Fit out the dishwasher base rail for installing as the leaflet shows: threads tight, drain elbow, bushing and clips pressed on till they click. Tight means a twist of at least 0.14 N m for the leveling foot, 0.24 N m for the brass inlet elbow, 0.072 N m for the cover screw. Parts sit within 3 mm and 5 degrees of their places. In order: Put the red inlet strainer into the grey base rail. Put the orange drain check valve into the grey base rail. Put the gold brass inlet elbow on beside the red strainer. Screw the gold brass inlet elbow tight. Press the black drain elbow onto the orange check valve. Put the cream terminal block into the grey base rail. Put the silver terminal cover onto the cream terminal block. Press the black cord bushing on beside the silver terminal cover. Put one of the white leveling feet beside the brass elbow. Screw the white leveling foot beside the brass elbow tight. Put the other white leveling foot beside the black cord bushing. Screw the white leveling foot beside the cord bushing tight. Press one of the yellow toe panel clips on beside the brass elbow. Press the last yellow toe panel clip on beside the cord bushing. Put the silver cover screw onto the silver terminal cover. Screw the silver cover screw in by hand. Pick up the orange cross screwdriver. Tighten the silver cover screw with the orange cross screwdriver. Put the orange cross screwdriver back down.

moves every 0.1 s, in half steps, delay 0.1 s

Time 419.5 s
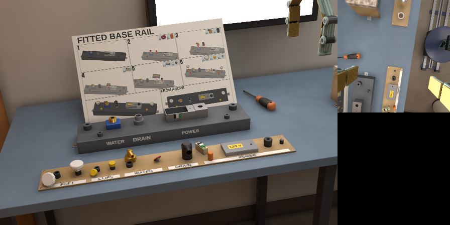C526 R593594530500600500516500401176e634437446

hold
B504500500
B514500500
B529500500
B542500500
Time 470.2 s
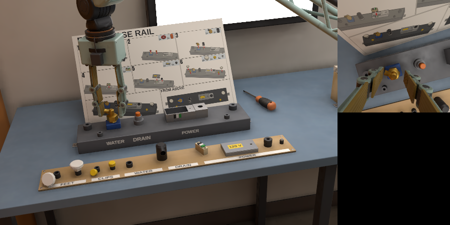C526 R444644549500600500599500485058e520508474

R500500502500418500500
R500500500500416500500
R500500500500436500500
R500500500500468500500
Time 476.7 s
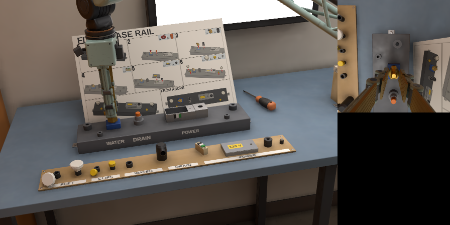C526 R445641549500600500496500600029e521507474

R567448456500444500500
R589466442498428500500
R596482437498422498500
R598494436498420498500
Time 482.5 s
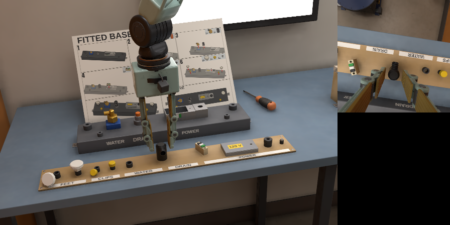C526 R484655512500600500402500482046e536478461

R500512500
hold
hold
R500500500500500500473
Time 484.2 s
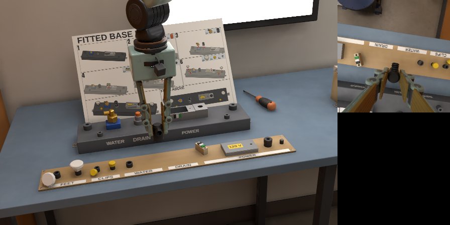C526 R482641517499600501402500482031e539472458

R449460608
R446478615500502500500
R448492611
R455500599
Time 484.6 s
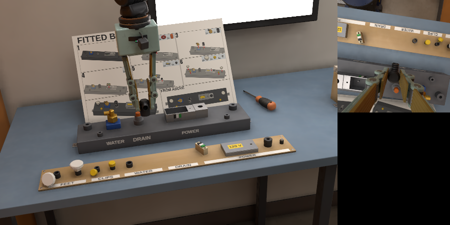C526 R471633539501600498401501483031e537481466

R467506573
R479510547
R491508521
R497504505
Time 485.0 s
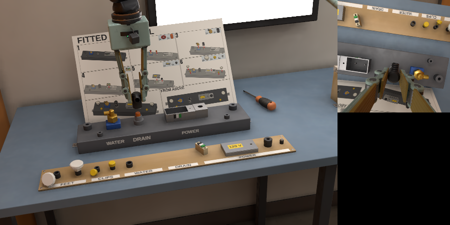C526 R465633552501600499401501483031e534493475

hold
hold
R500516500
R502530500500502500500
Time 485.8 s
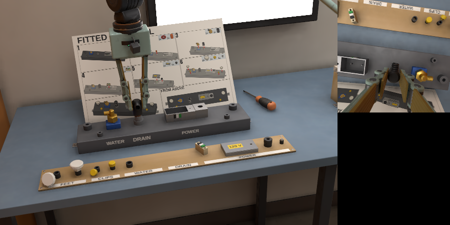C526 R465641552500600500401500484031e533496476

R500526500
R500526500
R500524500
R500524500
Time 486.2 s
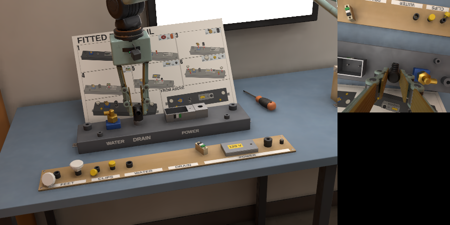C526 R465645553500600500401500484031e532499477

R500526500
hold
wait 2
R500514500
R500508500
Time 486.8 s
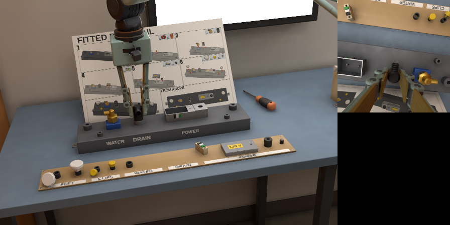C526 R465646553500600500401500484031e531499478

R500502500
R500498500
R500496500
hold
hold
R500496500500500500511
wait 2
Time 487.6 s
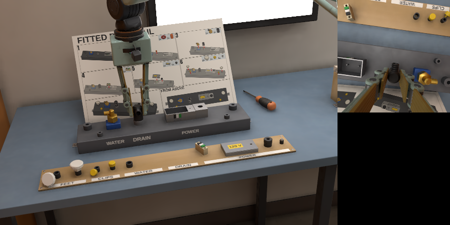C526 R465646553500600500401500484030e532498477

hold
hold
hold
hold
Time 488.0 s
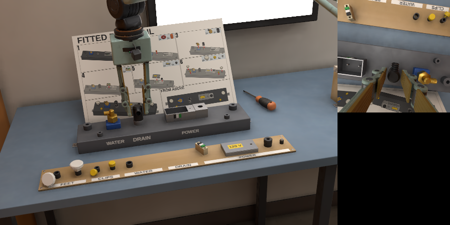C526 R465645553500600500401500484042e532498477

hold
R500478498
R505454495500498500488
R527434481500494500500
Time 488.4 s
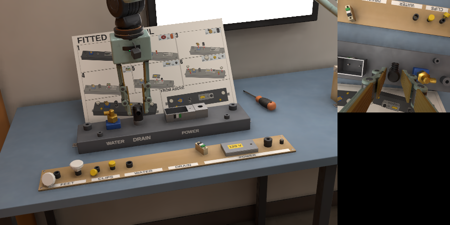C526 R465643552500600500401500484042e532497477

R551434464498490500500
R575448447498484500500
R590470436498480498500
R602490431498480498500
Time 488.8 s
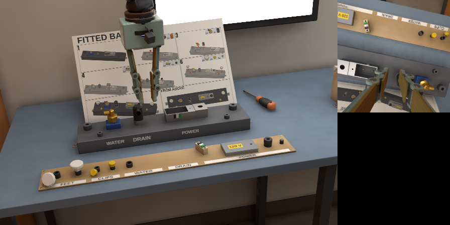C526 R477631544499600501403499475030e540482470

R604496429498480498500
R604502429497478497500
R600512430497478495500
R592532437497480495500
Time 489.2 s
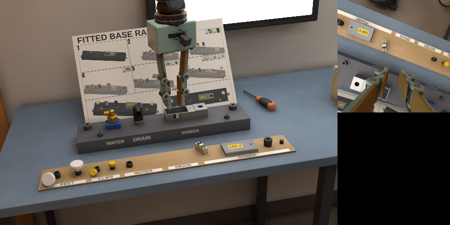C526 R499631529498600502408499460030e552466461

R578550446495484495500
R553570463495490495500
R534576477497494495500
R517564489
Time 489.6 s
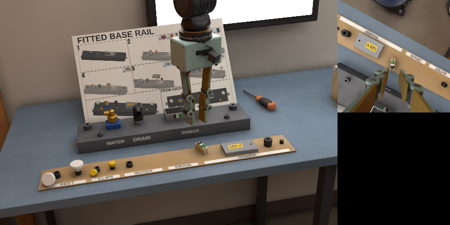C526 R513642519499600501413500451030e557462460

R505542497498498498500
R500520498
hold
hold
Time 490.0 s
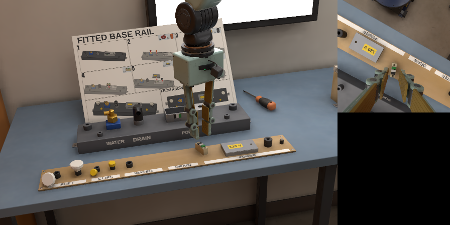C526 R515650518500600500414500449030e554467465

hold
R502516500
R502530500
R500540502
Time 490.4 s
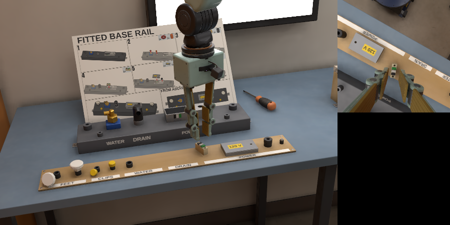C526 R515652518500600500414500449030e554468465

R500538500500502500500
R500532500
R500522500
R500512500
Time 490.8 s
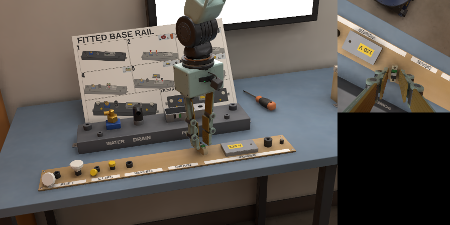C526 R515659518501600500413500450030e551473469

hold
hold
R500498500500500502479
hold
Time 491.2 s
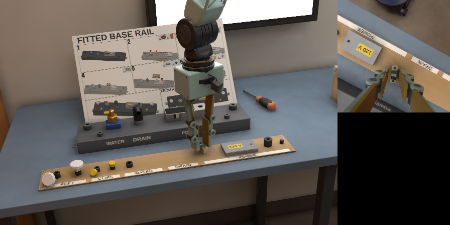C526 R515660518500600500413500450030e551474470

R500500500500500500500
hold
hold
hold
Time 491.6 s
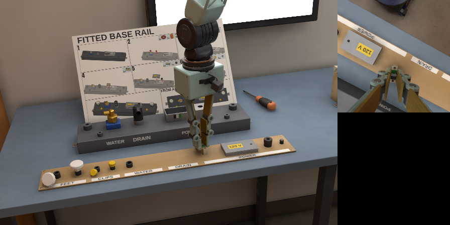C526 R515660518500600500413500450015e551474470

R500500500500500500493
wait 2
R500476500
R499450504500496500500
R492422519500482500500
R483416541498466500500
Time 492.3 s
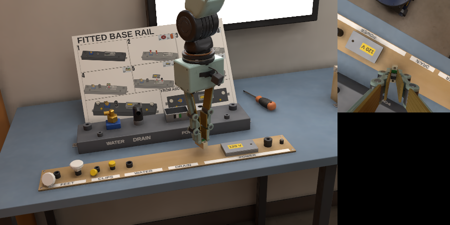C526 R514653519499600501415500448015e553471468

R471428565498444498500
R461448583498428500500
R457470593500420500500
R456482595502420500500
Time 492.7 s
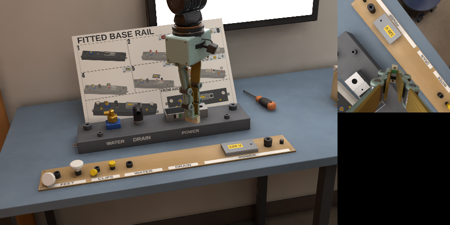C526 R508639533500600499445499417015e556468467

R457490593503420503500
R459496591503424503500
R466500578503434503500
R475508556503454503500
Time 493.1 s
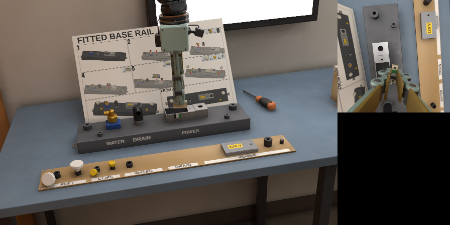C526 R500636552501600498499498400015e552478476

R485510531505474503500
R493508513505488503500
R498502502504496501500
hold
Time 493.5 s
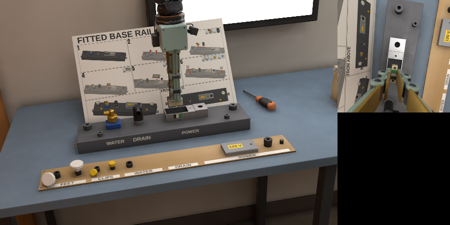C526 R497638558500600500516500401015e551484480

hold
R500514500
R500526500
R500532500
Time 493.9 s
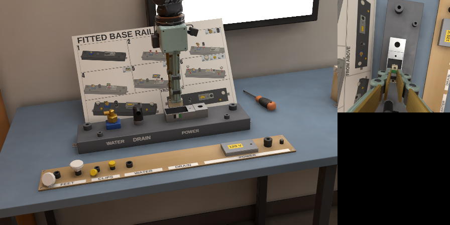C526 R497639558500600500516500401015e550484479

R500526500
R500524500
R500522500
R500522500
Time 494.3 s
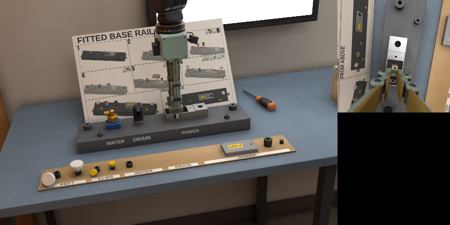C526 R497645558500600500516500401015e549487481

R500520500
R500520500
R500516500
R500510500
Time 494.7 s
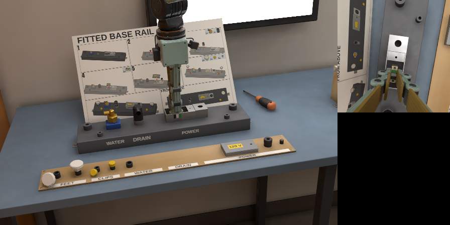C526 R497650558500600500516500401015e548489483

hold
hold
R500502500500500500510
R500502500500500500504
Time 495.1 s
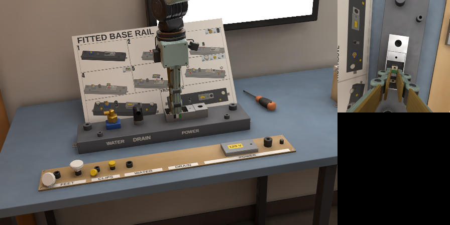C526 R497650558500600500516500401015e548490483

hold
hold
hold
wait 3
R503480497
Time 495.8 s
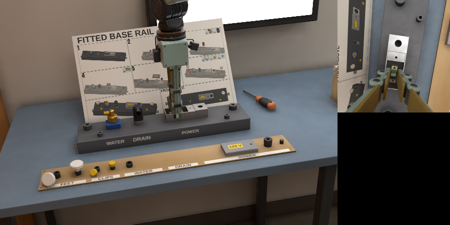C526 R497650558500600500516500401019e548490483

R513460489500500500540
R541450464500500500540
R568462442500500500540
R588480426498502500540
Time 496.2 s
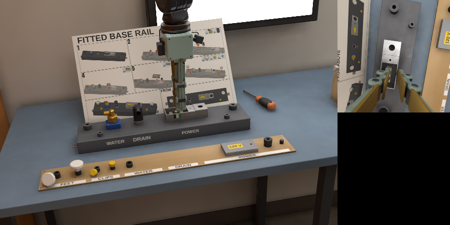C526 R502643553500600501516501401028e551483479

R596490417498502500535
R601498416497500497500
R601498414
R596508417
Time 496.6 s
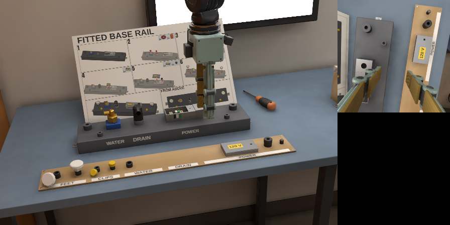C526 R523641535498600502516502401070e563467471

R591518422
R576536435
R558550452
R535550471
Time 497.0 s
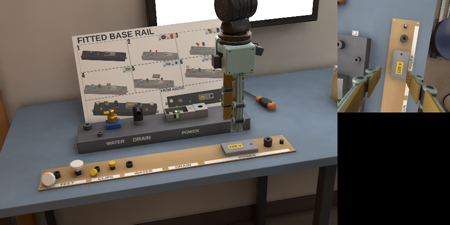C526 R540646520499600501516502401070e571460466

R515540487
R503522497
hold
hold
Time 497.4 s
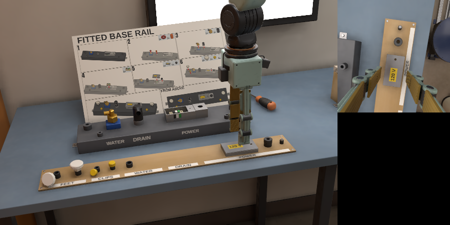C526 R544653518500600500516500401070e570463470

hold
hold
R500516500500502500500
R500530500
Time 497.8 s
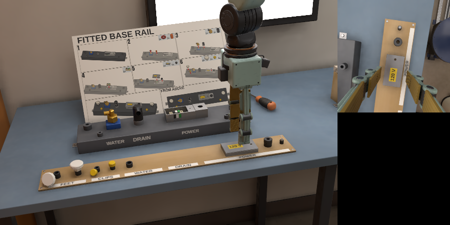C526 R544653517500600500516500401070e570464470

R500540502
R500538500
R498532500
R500524500
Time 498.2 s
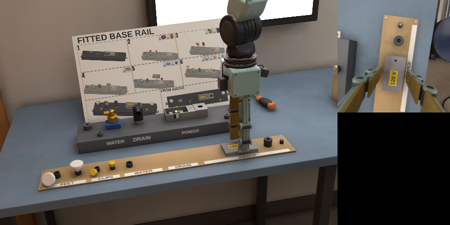C526 R544661518500600499515499401070e567469475

R500512498
R500504500
hold
R500500500502500500477
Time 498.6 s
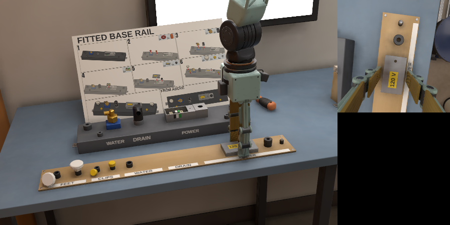C526 R543663517500600500515500401070e566471477

R500500500
R500500500500500500500
hold
hold
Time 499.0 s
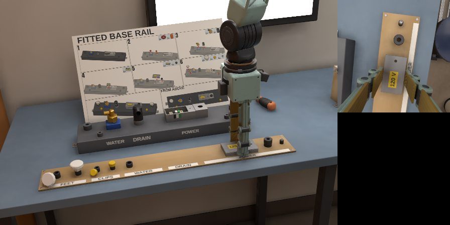C526 R543663518500600500515500401056e566471476

hold
hold
hold
R500476500
R497450503
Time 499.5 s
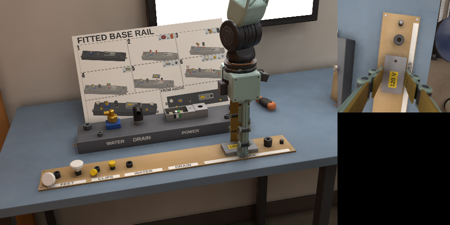C526 R543663517500600500515500401056e566471476

R482426516
R461424536
R438434556
R422452573
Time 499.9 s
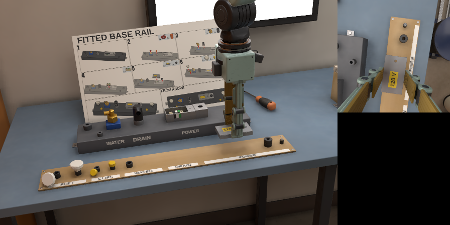C526 R538648522500600500515500401056e569463470

R409472584
R404480589502498502500
R402486591
R404488589
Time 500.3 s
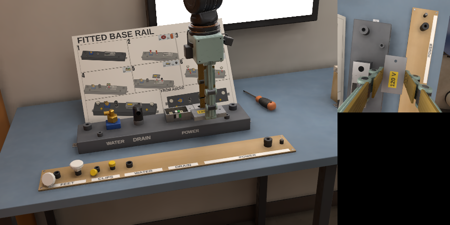C526 R519642540502600498516498401056e562469472

R412494581
R425498569
R448506550
R466508531
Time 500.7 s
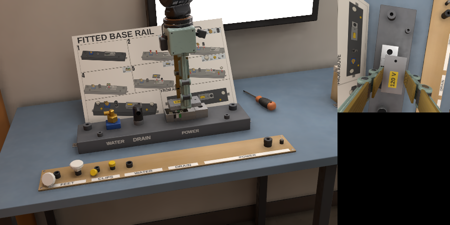C526 R502640555502600498516498401056e553481479

R484508515
hold
hold
hold
